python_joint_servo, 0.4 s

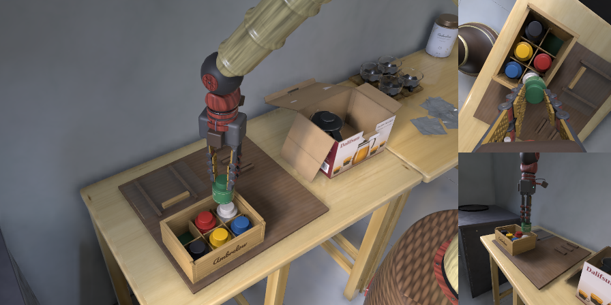R joints -3 18 34 91 -1 37 -103, 585 32 928, -1 -1 -100, 96 29 -1, 34. Torso joints 266. Camera 144 580 1640, 45 -58 -67, -78 -62 1
arm.servo_j([-0.060, 0.313, 0.601, 1.583, -0.010, 0.645, -1.795])
arm.gripper.move(0.034)
torso.move(0.266)

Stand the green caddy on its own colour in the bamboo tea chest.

arm.servo_j([-0.219, 0.385, 0.572, 1.498, -0.002, 0.683, -1.810])
arm.gripper.move(0.029)
